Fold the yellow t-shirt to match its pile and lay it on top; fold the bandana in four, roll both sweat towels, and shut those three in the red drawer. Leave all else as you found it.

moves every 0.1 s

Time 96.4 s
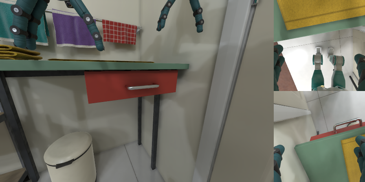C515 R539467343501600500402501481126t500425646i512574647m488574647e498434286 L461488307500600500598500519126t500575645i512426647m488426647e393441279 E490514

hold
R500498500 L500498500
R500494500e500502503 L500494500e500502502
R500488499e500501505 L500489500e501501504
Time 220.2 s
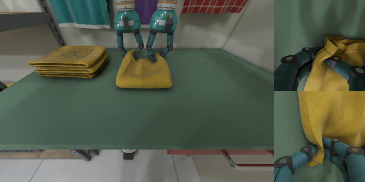C543 R523539345495600500400495498001t500491644i512510646m488508647e575468290 L495538347505600500600495502002t500515644i512496647m488496647e446468290 E500542

R500490497 L500490497
R501490497 L500491497
R501490496 L499491497500500499500
R500491496500500501500 L500491496
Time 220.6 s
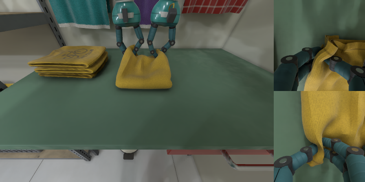C543 R523534344495600500400495498001t500491644i512510646m488508647e577465290 L494534346506600500600494502002t500515644i512496647m488496647e443465290 E500542

R500491496 L499490496
R501491496 L500490496
R500491496 L500490496
R500491496499500501500 L499491496499500499500
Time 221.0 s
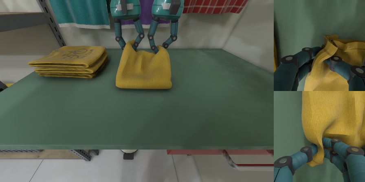C543 R523530342493600500400493498001t500491644i512510646m488508647e579463290 L494529344506600500600494502001t500515644i512497647m488496647e441462290 E500542

R501491496 L499492496
R501495497 L500495497
hold
hold
hold
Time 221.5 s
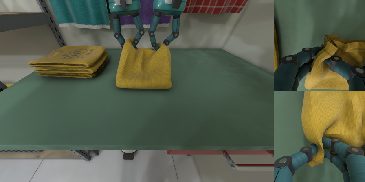C543 R524528341493600500400493498001t500491644i512510646m488508647e581462289 L494527343507600500600493502001t500515644i512497647m488496647e439461289 E500542

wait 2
L500501500
L500502500
hold
R500501500
hold
R500500499 L500499499
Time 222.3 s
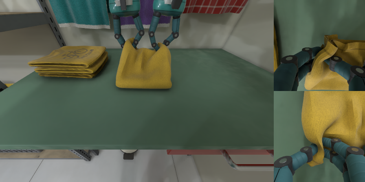C543 R524528341493600500400493498001t500491644i512510646m488508647e580462289 L494527343507600500600493502001t500515644i512497647m488496647e439461289 E500542

R500493494 L500492495501500500500
R500484490e508487497 L500484491
R501480488501501500500 L500479488
R501481487 L500480487500500500500
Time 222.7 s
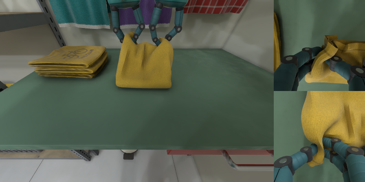C543 R524522338493600501400493498001t500491644i512510646m488508647e584458288 L494521339507600501600493501001t500515644i512497647m488496647e436457289 E500542

R501481488 L500482488500500500500
R501480488 L499481489
R500480488501500500500 L499480488500500500500
R500481488 L500480488501500500500
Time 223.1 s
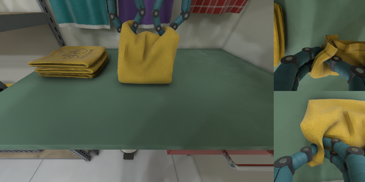C543 R524514332493600502400493499001t500491644i512510646m488508647e588453286 L494513334507600501600493502001t500515644i512497647m488496647e432451288 E500542

R501481488 L500480488
R501481488500500499500 L500481488
R501481488501500499500 L500481488501500500500
R500481487501500500500 L500480487
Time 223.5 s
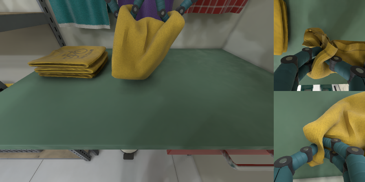C543 R524505327493600503400493498001t500491644i512510646m488508647e590448285 L494505329507600503600493501001t500515644i512497647m488496647e428446286 E500542

R501481487e506486494 L499480487501500500500e494484495
R501481488501500500500 L500480489501500500500
R501479491 L500479491
R500479492501500500500 L499479492501500500500
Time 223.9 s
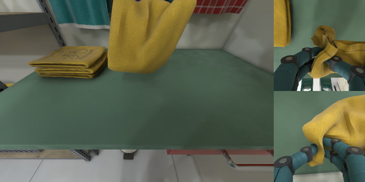C542 R524496322493600505400493498001t500491644i512510646m488508647e593443282 L494496324507600505600493501001t500515644i512497647m488496647e426440284 E500542

R500478494 L500478494
R500478495501500500500 L500477495501500500500
R500478495501500500500 L500478495
R500478496501500500500 L500477496501500500500
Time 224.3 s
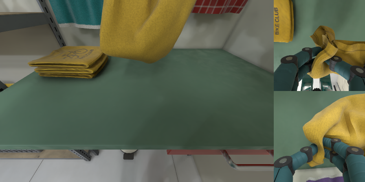C543 R524487320492599507400493498001t500491644i512510646m488508647e594438281 L494486321507600507600493501001t500515644i512497647m488496647e425435282 E500542

R500477497501500499500 L500477497501500500500
R500479498501500499500 L500479498501500500500
R500487499501500500500 L500487499
hold
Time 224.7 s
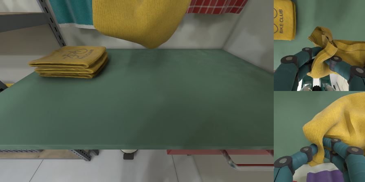C543 R524478319493599508400493498001t500491644i512510646m488508647e593435280 L494478320507599508600493501001t500515644i512497647m488496647e426431281 E500542

L500500501
hold
L500500500501500500500
hold
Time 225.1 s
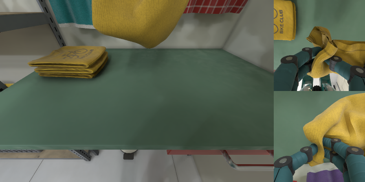C543 R524478319493599508400493498001t500491644i512510646m488508647e593435280 L494478320507599509600493501001t500515644i512497647m488496647e426431280 E500542

hold
R501499500
hold
hold
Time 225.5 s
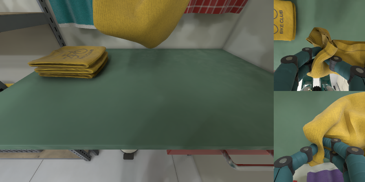C543 R525478319493599508400493498001t500491644i512510646m488508647e593434279 L494478320507599509600493501001t500515644i512497647m488496647e426431280 E500542

hold
hold
hold
hold
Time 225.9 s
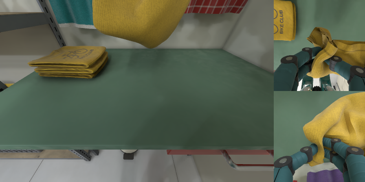C543 R525478319493599508400493498001t500491644i512510646m488508647e593434279 L494478320507599509600493501001t500515644i512497647m488496647e426431280 E500542

E504495
E520474
E540447
E555427
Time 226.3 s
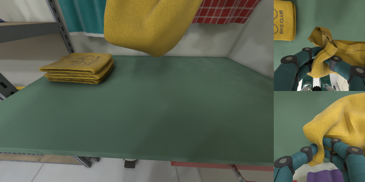C537 R531480316493599509400493505001t500491644i512510646m488508647e596436272 L501480320508599508600493494001t500515644i512497647m488496647e429433285 E504537

E554428
E537451
hold
hold
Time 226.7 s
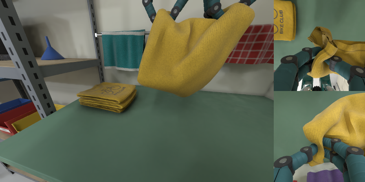C523 R546485309495599510403493523001t500491644i512510646m488508647e603442254 L518485318509599507597493476001t500515644i512497647m488496647e441438296 E515523

hold
hold
hold
hold
B499500500
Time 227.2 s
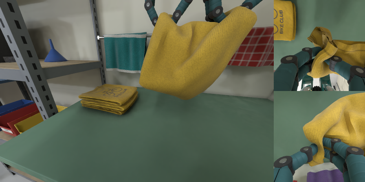C523 R547485308495599510403493524001t500491644i512510646m488508647e603442253 L518485318509599507597493475001t500515644i512497647m488496647e441438297 E515522

B491500500
R500500500 B477501500
B462502501
B451503501
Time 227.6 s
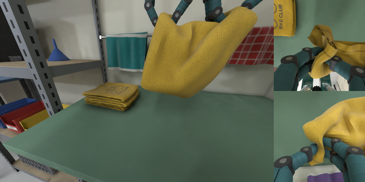C523 R547486309495599509403493524001t500491644i512510646m488508647e603442252 L518485318509599506597493475001t500515644i512497647m488496647e441438296 E515522

B447503501
B451503501
B462502501
B477501500
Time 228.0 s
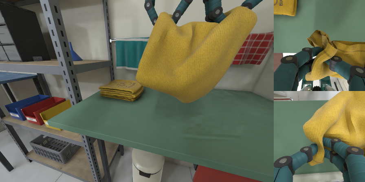C522 R547485308495599510403493524001t500491644i512510646m488508647e603442254 L518485318509599507597493475001t500515644i512497647m488496647e442439298 E515522

hold
hold
hold
hold
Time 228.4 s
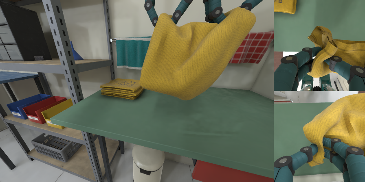C523 R547486309495599510403493524001t500491644i512510646m488508647e603442252 L518485318509599507597493475001t500515644i512497647m488496647e441438296 E515522

hold
hold
hold
hold
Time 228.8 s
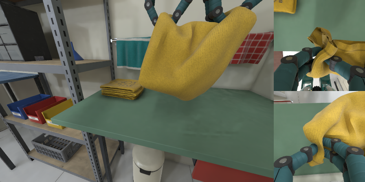C523 R547485308495599510403493524001t500491644i512510646m488508647e603442253 L518485318509599507597493475001t500515644i512497647m488496647e441438297 E515522

hold
hold
hold
hold
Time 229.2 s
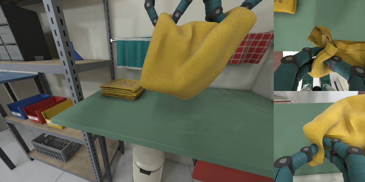C523 R547485308495599510403493524001t500491644i512510646m488508647e603442253 L518485318509599507597493475001t500515644i512497647m488496647e441438297 E515522

hold
hold
hold
L500500500
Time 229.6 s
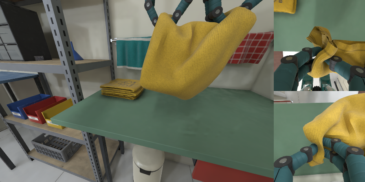C523 R547485309495599510403493524001t500491644i512510646m488508647e603442253 L518485318509599507597493475001t500515644i512497647m488496647e441438297 E515522

hold
hold
hold
R503500509503500499500 L503500509503500499500
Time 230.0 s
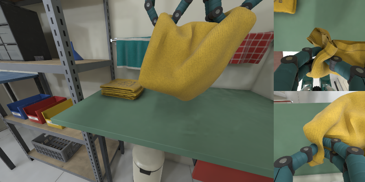C523 R547485309495599510403493524001t500491644i512510646m488508647e603442253 L518485318509599507597493475001t500515644i512497647m488496647e441438297 E515522

R506500519506500498500 L506500517506500499500
R507501522507500498500 L507501521506500498500
R507501522507500499500 L507500521507499498500
R506500521507500499500 L506501521508499498500
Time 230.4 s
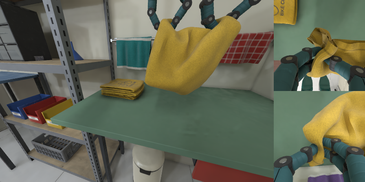C523 R550486317497598519403493523001t500491644i512510646m488508647e602443254 L521485327511598516597493475001t500515644i512497647m488496647e444439297 E515522

R506500522508501498500 L506500520508500498500
R506500522508501497500 L507501521507500498500
R506501522508500498500 L507501521507500498500
R507501521508500498500 L507501521508500498500
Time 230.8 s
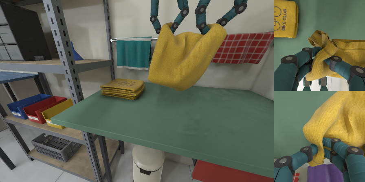C523 R552486327500595530403493523001t500491644i512510646m488508647e601444255 L524486336514595527596493474001t500515644i512497647m488496647e446440297 E515522

R507501521508500498500e499500501 L506501521509499497500
R506501521509500498500e499500501 L506501520509499497500
R505501522509500498500e499502501 L506501521509499498500
R506502522509501498500 L507501521509500498500
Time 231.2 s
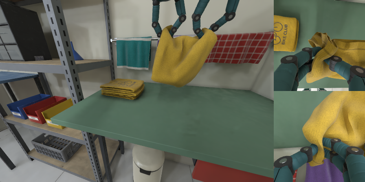C523 R555486337503591542403493522001t500491644i512510646m488508647e600445256 L527486346516591539597493475001t500515644i512497647m488496647e447441298 E515522

R506502521510501497500 L507502521509500497500
R506503520511500497500 L506503521510500497500
R505503520511500498500 L505503520511499497500
R505504519510500498500 L505504518511499497500
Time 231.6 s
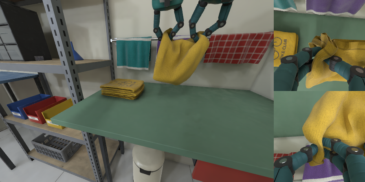C523 R558487347507583555403493522001t500491644i512510646m488508647e600447257 L529487355519583552596494474001t500515644i512497647m488496647e448443298 E515522

R505504518510500497500 L506505518511500497500
R505506518511501497500 L506506518511500497500
R504507518511501498500 L505507517510500497500
R504508517511500498500 L504508516510500497500
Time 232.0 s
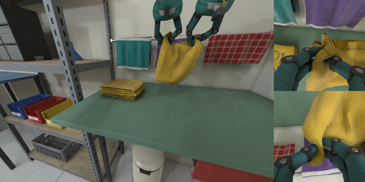C523 R560490355511573567403494522001t500491644i512509646m488508647e601451258 L531489363522573564596494473001t500515644i512497647m488496647e449446299 E515522

R504509516511500497500 L504508516511499497500
R504509516511500497500 L504509516511499497500
R504509515511500498500 L504509516511500496500
R504510514511500498500e500510502 L503510515511500497500
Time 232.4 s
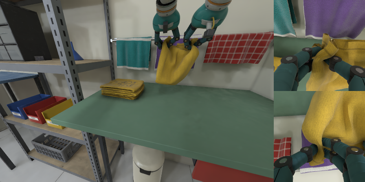C523 R562493363513561578402494521000t500491644i512509646m488508647e601456259 L533493371525561575596494473001t500515644i512497647m488496647e449450300 E515522

R502509512510500498500e499509503 L503509512510499497500
R501505507506500498500 L502506507
L500503502502500499500
R500498500501500500500
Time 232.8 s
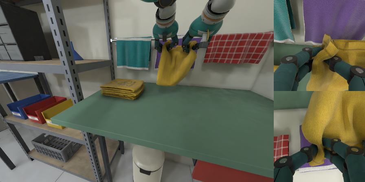C523 R563496366515553583402495521000t500491644i512509646m488508647e601458260 L534495374526553581596494473001t500514644i512497647m488496647e450453301 E515522

R500499500
L500501500
hold
hold
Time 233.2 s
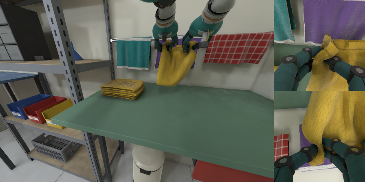C523 R563496366515553584402494521000t500491644i512509646m488508647e601459260 L534495374526553581596494473001t500514644i512497647m488496647e450453301 E515522

hold
hold
hold
E492501
